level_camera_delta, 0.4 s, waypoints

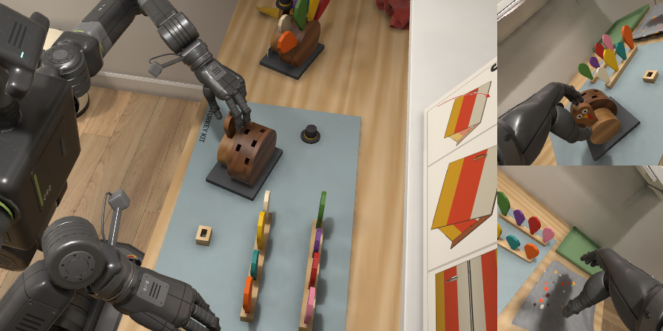R -110 782 325, 0 100 0, 98 0 -19, 96, tips 15 -12 123, 21 106 124, 4 106 125, -13 107 122, -28 104 102. L -43 908 860, 21 97 -15, -75 26 61, 55, tips 15 -12 125, 23 -82 125, 6 -82 126, -10 -40 66, -21 -39 60. Base. Camera 1073, 0 78 62, 100 0 0

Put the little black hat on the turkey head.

R500500500 L500484501500500500501t500500500i499500501m500500500r500499499l500500500 B500500500
